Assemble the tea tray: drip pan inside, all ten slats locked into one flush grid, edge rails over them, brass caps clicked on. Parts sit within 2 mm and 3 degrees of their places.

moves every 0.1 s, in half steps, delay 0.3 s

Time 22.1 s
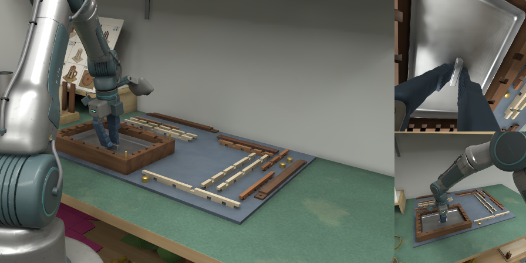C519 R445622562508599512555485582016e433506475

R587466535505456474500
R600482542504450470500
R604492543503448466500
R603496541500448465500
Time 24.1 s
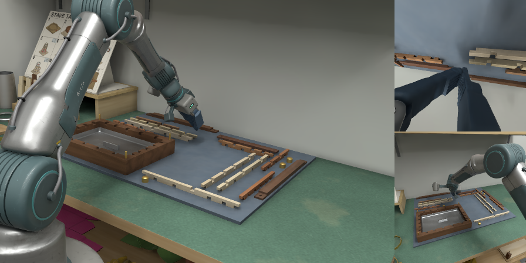C519 R512615591552575541438500578000e452519486

R504508501
R507514504500498500500
R507516504
R507514502
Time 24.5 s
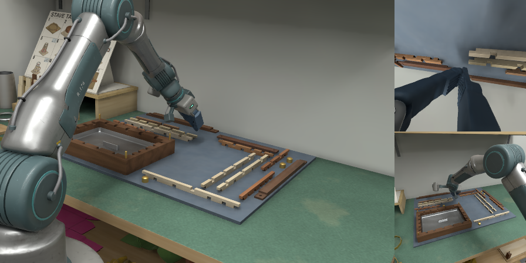C519 R512616592552575541438500578000e452519486

R504516499
R501514498
R499512498
R498506499
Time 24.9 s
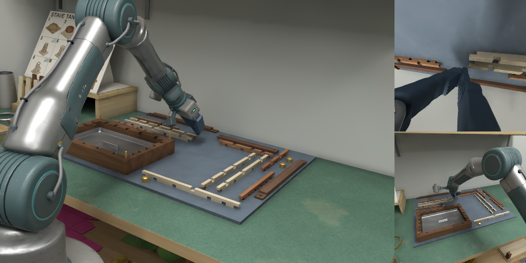C519 R513620593552575541437500578000e453522488

R496502499
R497498503
R496496507
R496496514
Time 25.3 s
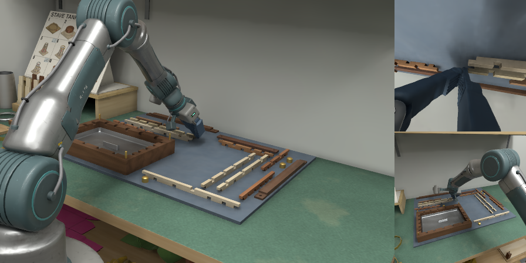C519 R513623593552575541437501578000e453523489

R495498520
R495498520
R497498518
hold
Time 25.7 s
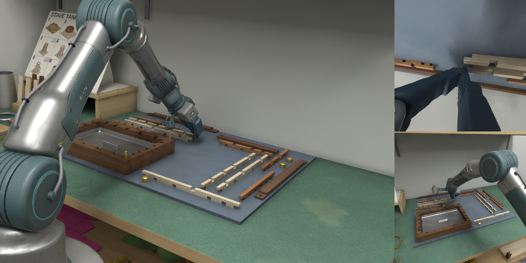C519 R512623595552575541437501578000e453525490

R501496496
R502488491
R502478493
R501480496
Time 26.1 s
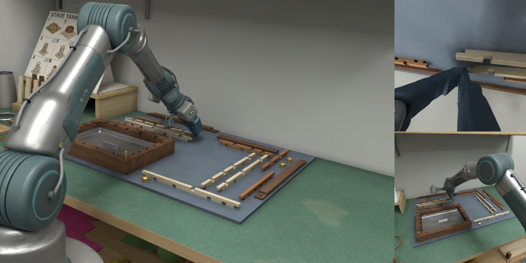C519 R511623599552575541437501578000e453527493

hold
R499494498
hold
hold
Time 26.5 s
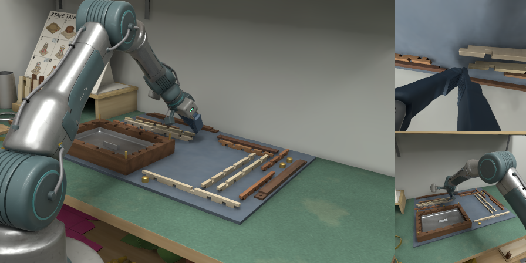C519 R512620598552575541437500578000e452526491

R499486498501504504500
R498476499505508509500
R492474502510520520500
R487482506511532532514
R482490509514542540500
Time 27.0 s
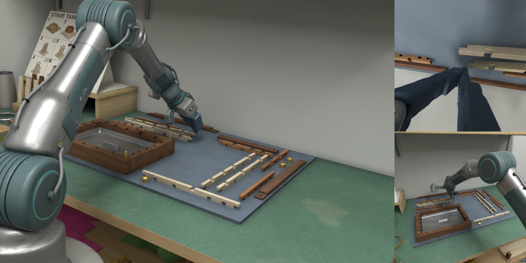C519 R511619598551576541438500578000e452525491

R480494510515548544500
R480496510513552546500
R480498510511554547500
R478500510511556545500
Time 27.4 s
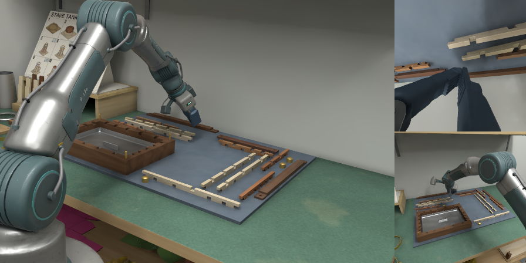C519 R509616600543582537458482589000e453526492

R478500510508554541500
R481502507504550536500
R485506506501546533500
R489510505500534523500
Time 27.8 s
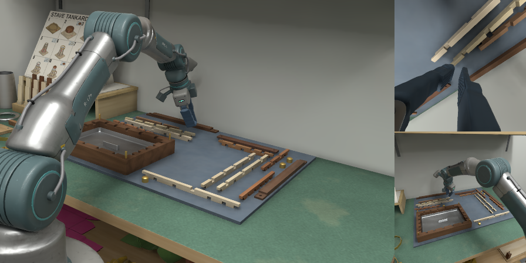C519 R504616603528591530505467594014e456533496

R492512502500520515500
R496506499500510506500
hold
hold
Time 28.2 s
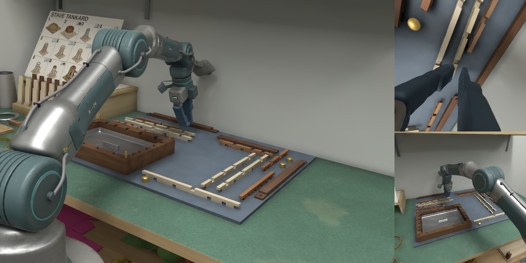C519 R501617605515596524542472586014e459542500

hold
hold
hold
R501504498
R501512498
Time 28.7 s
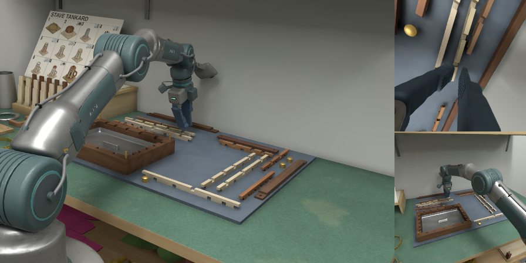C519 R500618605513596523547473584014e459544501

R502518499
R502516499
R502518499
R501518498
R499516496
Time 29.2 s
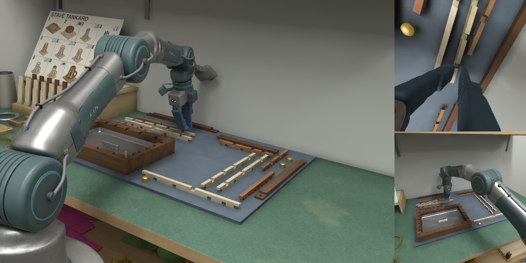C519 R501621606513596523547473584014e459545502

R499510496
R499506496
R501504496
hold
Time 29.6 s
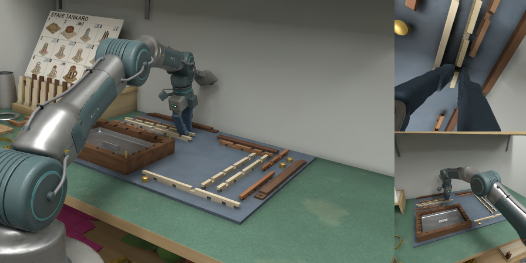C519 R501625606513596523547473584014e460547502

hold
R499496498502500499486
hold
hold
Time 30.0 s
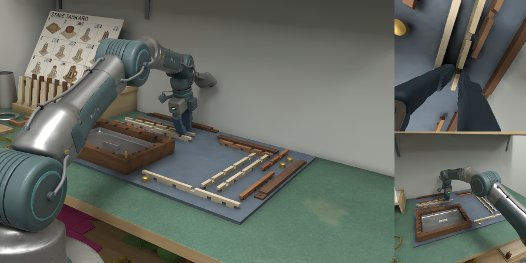C519 R501627606513596523547473584014e460547502

hold
hold
hold
R501480496
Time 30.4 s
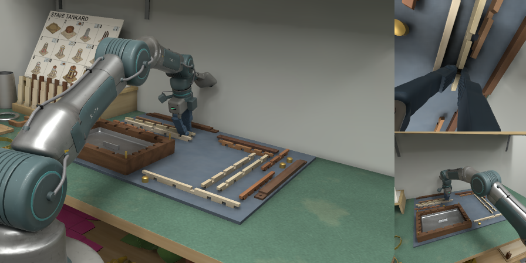C519 R501627606513596524547473584009e460547502

R501458496
R499428496
R495414491499502502500
R480422460491502505500
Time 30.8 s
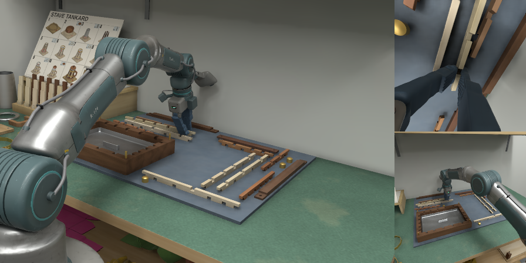C519 R501625606513596524547473584009e460547502

R462444426484502509500
R446468401482502511500
R441486390481504512500
R441498388484504509500
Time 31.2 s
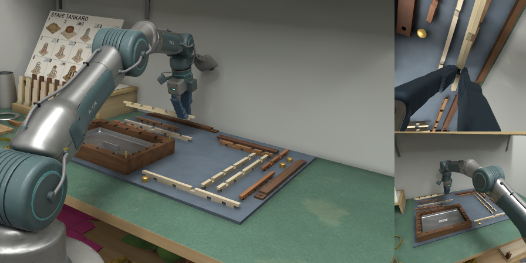C519 R498610601511597520548477585009e459541500

R441500388489504505500
R439498389498504501500
R439496391505504496500
R442496394512504490500
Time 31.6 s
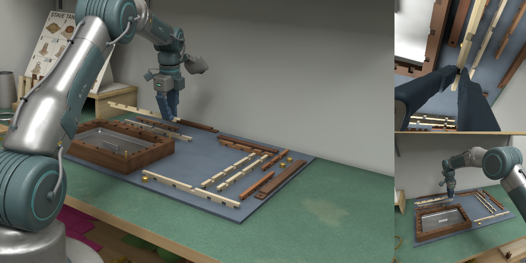C519 R486607580506599510551489585009e453521488

R447498397517502487500
R453502408518502484500
R461506422518502484500
R477520455510502491500
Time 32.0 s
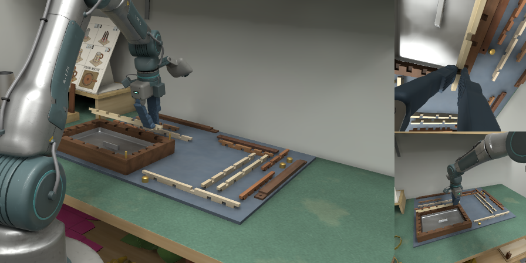C519 R474607558511598516553481583009e444503468

R491528482
R500524500498500501500
hold
hold
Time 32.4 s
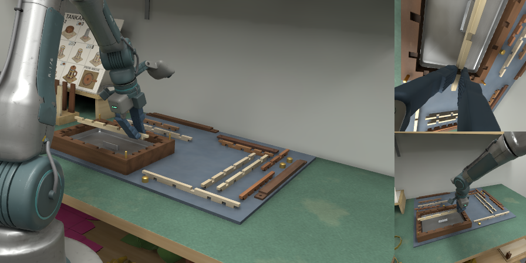C519 R467610544521594526552467579009e437493452

R501494496
hold
hold
hold
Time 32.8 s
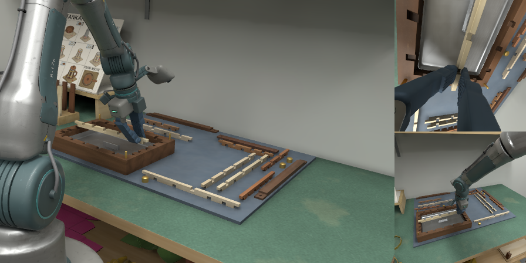C519 R467612545521595525551467579009e437494453

R499500498
R499504496
hold
R501500498
R501500498
R501504498
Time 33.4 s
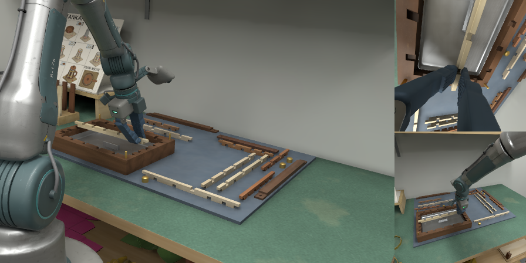C519 R467613545521595525551468579009e437494454

R499506498
R499506498
R499506496
R499506496
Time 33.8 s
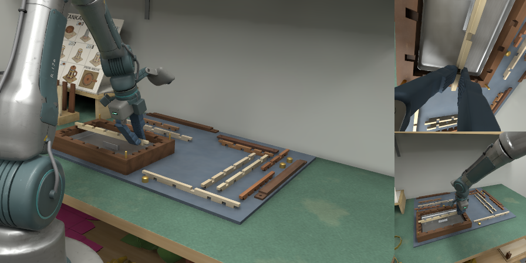C519 R467614545521595525551467579009e438495454

R499504498
R498504501
R498506501501500502500
R500508500
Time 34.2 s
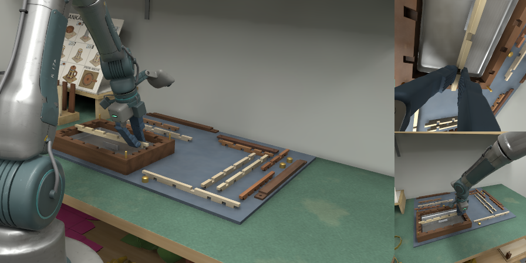C519 R467615544521594525552467579008e438495455

R501504498503500503500
R499504496
R499504498
R499504498501500502500
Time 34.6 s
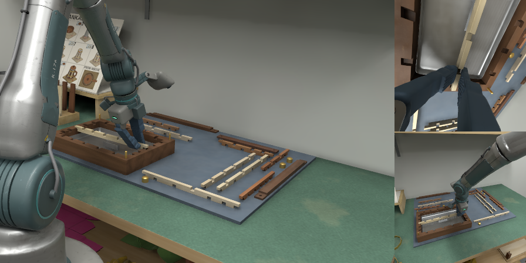C519 R467617545520595525552468579009e438495456

R501504498
R501502498502500501500
hold
R499498498
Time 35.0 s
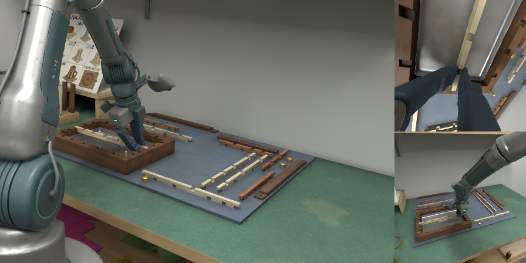C519 R467618545519595526552468579009e438496457

hold
hold
R499498498500500500510
R499498498500500500506
hold
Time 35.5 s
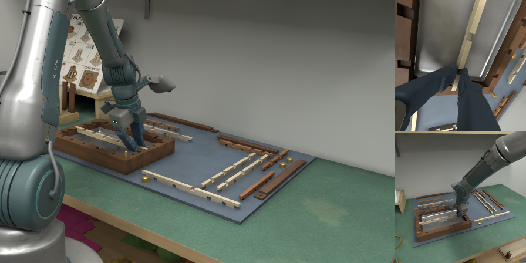C519 R467619545518594527552467579009e439496457

hold
hold
hold
R501496498
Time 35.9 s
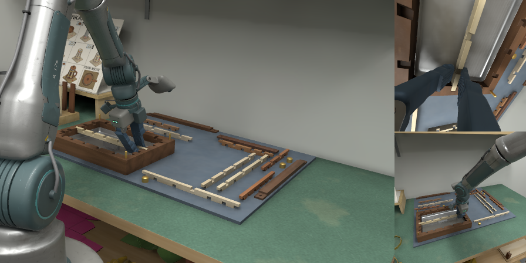C519 R467619545518595527552467579015e439496457

R502496499
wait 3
R501484498
R501470502
R495456520
R492454546499502502500
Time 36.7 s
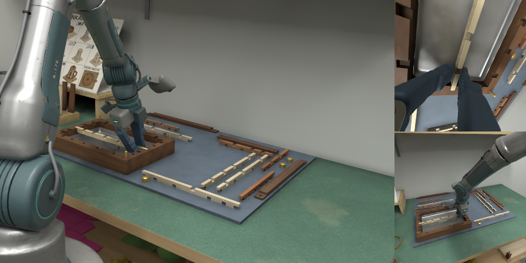C519 R467619545518595527552467579015e439496457

R487466579499504502500
R486484602498504501500
R482496611498504501500
R483496613499504502500
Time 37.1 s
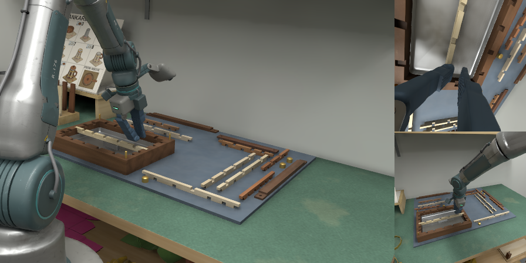C519 R466611552518595526553468578015e438496456

R482496611499506502500
R482496611
R483500613501504502500
R483504609501504502500
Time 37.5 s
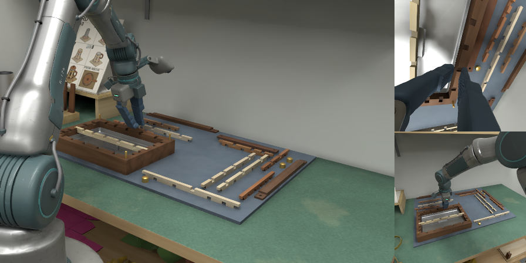C519 R462610576517596523556471577015e438505473

R486518598500504500500
R489528578502504499500
R494532550
R498528521
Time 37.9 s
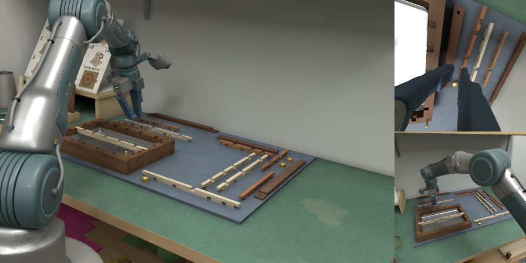C519 R458611600516596521559474576015e437523492

R499516504
hold
R501498498
hold
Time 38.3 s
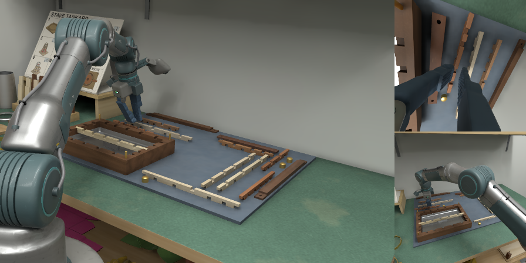C519 R457618609517596521560473575015e437537502

hold
hold
R501504498
R502512499
R504518501
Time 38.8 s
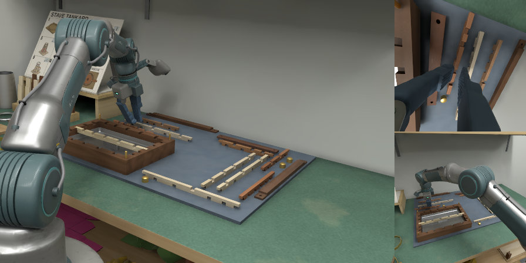C519 R457618609517596521560473575015e437537502

R505518503
R504518499
R501516498
R499514496
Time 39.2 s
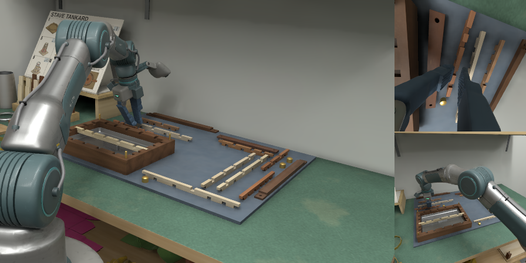C519 R458621610517596521560473575015e437539503

R499512498
R499508498
R501504496
R501500496
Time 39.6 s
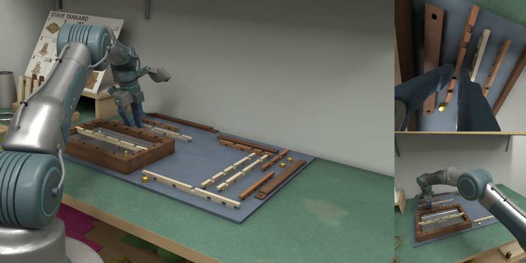C519 R458625610517596521560473575015e437540504

hold
hold
R499498496500500500485
hold
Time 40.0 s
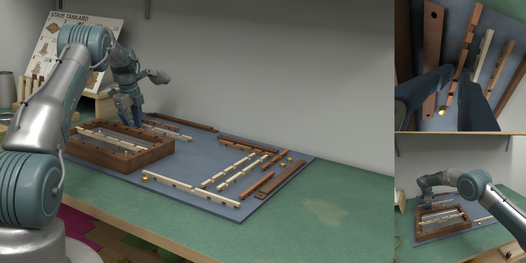C519 R458627610517596521560473575015e437541504

hold
R501496498
hold
hold
hold
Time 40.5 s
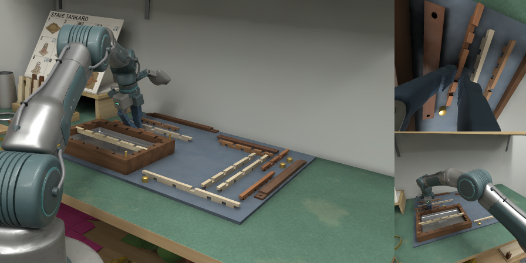C519 R458627610517596521560473575009e437541504

hold
R499480496
R498460494500498500500
R495432489500488500500
R486418481500474500500
R475420464502454499500
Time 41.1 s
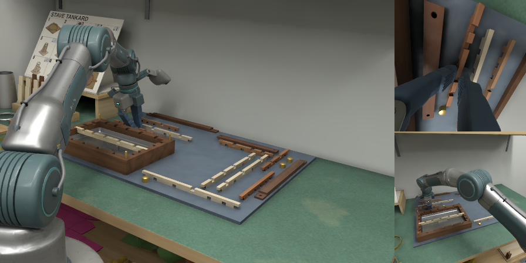C519 R458626610517596521560473575009e437540504

R463436452501438498500
R459456445501430498500
R457472446502428499500
R459486445502428499500
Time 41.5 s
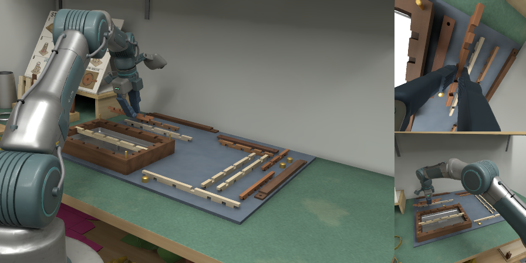C519 R455612606513596524545472585009e436529497

R459492445502428499500
R459496443500426500500
R459496443501426502500
R459498443502428501500
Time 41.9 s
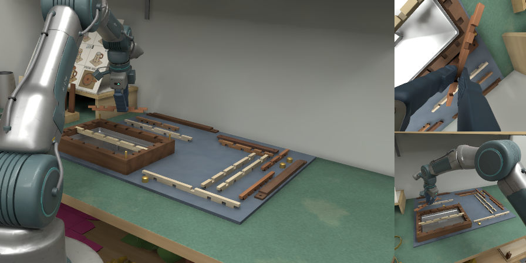C519 R446605595501595530496470595009e436515485

R459500443502428501500
R462512447501434502500
R470524454501444502500
R482534472499466502500
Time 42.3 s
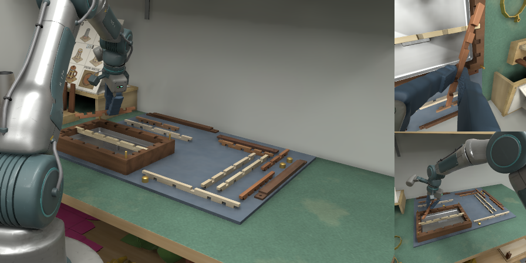C519 R437605584486595529448468579009e436508477

R492534488499486502500
R499522496
hold
hold
